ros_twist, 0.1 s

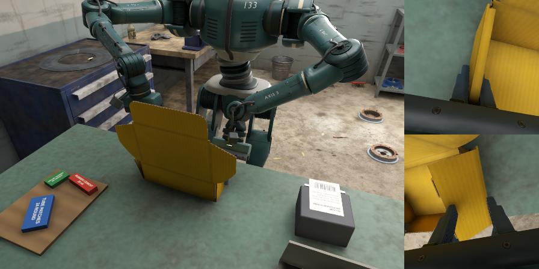R 469 -139 131, 1 18 -98, -6 -98 -18, 46. L 486 106 27, 52 -2 -85, -4 -100 0, 9. Base. Camera 1086 275 592, -78 -31 -55, -37 93 0

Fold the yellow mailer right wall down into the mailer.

right_twist: {linear: {x: 0.000, y: 0.033, z: -0.067}, angular: {x: 0.20, y: 0.01, z: 0.00}}
right_gripper: {position: 0.055}
left_twist: {linear: {x: 0.000, y: 0.000, z: 0.000}, angular: {x: 0.00, y: 0.00, z: 0.00}}
left_gripper: {position: 0.008}
cmd_vel: {linear: {x: 0.000, y: 0.000}, angular: {z: 0.00}}
